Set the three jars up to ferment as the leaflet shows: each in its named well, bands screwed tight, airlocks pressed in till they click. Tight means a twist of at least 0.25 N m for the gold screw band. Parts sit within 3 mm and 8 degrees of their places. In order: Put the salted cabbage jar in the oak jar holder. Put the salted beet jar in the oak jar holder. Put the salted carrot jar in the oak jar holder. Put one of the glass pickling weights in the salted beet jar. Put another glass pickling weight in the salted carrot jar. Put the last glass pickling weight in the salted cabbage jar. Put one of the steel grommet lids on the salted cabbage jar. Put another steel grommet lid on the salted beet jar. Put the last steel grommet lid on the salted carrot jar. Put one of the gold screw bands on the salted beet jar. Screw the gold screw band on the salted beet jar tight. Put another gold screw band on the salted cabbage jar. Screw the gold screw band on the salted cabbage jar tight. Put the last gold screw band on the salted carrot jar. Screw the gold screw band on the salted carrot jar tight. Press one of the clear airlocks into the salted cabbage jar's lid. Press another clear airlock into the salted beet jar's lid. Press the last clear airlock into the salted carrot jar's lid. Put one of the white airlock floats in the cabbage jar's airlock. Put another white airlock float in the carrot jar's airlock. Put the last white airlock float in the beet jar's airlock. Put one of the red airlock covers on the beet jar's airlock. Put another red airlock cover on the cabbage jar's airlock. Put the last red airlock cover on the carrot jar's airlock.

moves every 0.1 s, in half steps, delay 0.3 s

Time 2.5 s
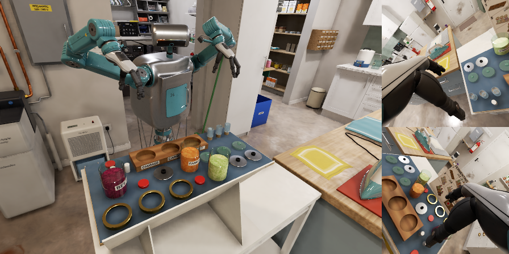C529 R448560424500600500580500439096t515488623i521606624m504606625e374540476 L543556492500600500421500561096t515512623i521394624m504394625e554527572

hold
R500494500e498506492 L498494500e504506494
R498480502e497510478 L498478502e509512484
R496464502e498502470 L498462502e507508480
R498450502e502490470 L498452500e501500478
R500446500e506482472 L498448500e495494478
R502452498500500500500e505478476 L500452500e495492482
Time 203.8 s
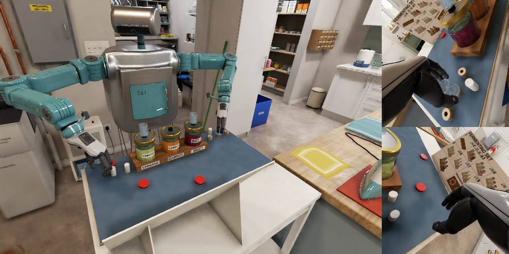C529 R429613378500600500591500458046t516516625i521577626m504578625e344563422 L543627482500600500506500600048t515485625i521422625m504421626e561558573

L500480500
L500470500
L500466500
L500470500
L500478500
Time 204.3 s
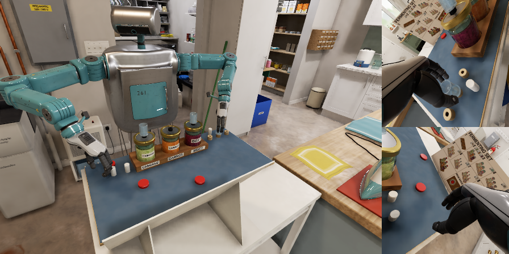C529 R429613378500600500591500458046t516516625i521577626m504578625e344563422 L543625482500600500506500600048t515485625i521422625m504421626e561557574

L500488500
hold
hold
hold
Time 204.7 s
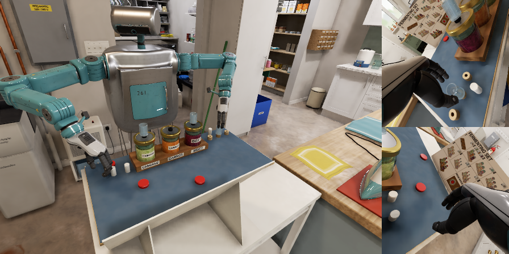C529 R429613378500600500591500458046t516516625i521577626m504578625e344563422 L543619482500600500506500600048t515485625i521422625m504421626e560557575

L484496491
L465492480500496500500
L440494466500494500500e521482441
L424498458500494500500e525476417
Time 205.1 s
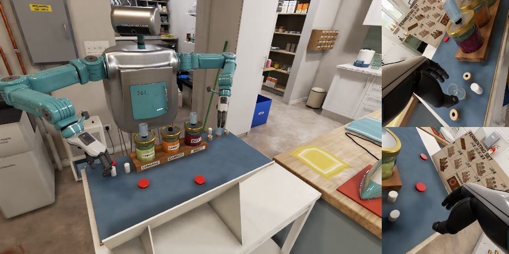C529 R429613378500600500591500458046t516516625i521577626m504578625e344563422 L542618481500600500506500600048t515485625i521422625m504421626e561556574

L434502464500496500500
L453508475500496502500
L477506489
hold
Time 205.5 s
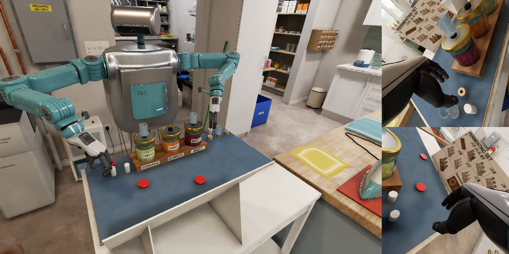C529 R428613378500600500591500458046t516516625i521577626m504578625e344563422 L530618474500600500503500600048t515485625i521422625m504421626e564553564

hold
L500500500
hold
L510498505
L525494513500502500500
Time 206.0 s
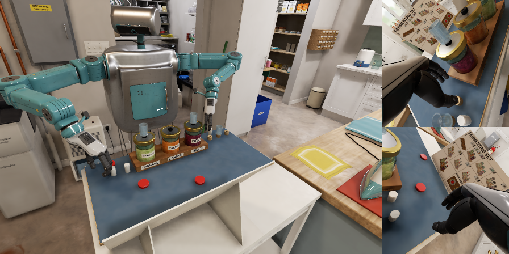C529 R429613378500600500591500458046t516516625i521577626m504578625e344563422 L525619472499600500501500600048t515485625i521422625m504421626e565553556

R500500500 L549494527500504500500
L570496540500506500500
L572502540500506500500
L556508531500506500500
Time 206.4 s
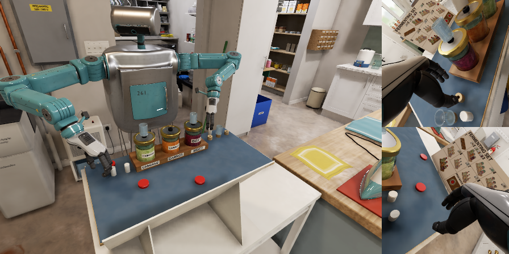C529 R428613378500600500591500458046t516516625i521577626m504578625e344563422 L529618474499600500502500600048t515485625i521422625m504421626e565553559

L533508518
L514504507
hold
hold
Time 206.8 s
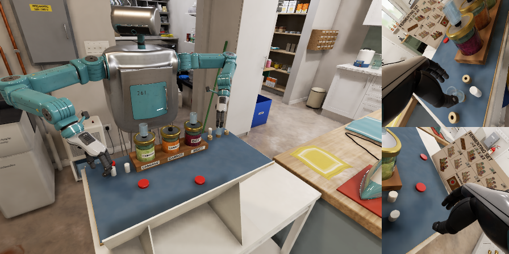C529 R429613378500600500591500458046t516516625i521577626m504578625e344563422 L542619481499600500506501600048t515485625i521422625m504421626e561556574

hold
L500512500
L502524500
L502532500
L500532500
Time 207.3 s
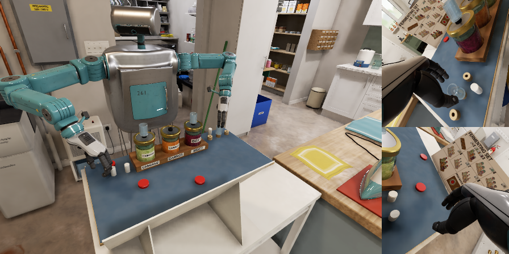C529 R428613378500600500591500458046t516516625i521577626m504578625e344563422 L543620482499600500506500600048t515485625i521422625m504421626e560556575

L498528500
L500520500
hold
L500504500
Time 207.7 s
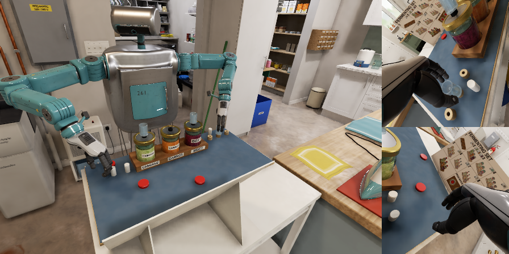C529 R429613378500600500591500458046t516516625i521577626m504578625e344563422 L543626482499600500506500600048t515485625i521422625m504421626e561557574

hold
L500500500
hold
Lt500493500i500506500m500506500
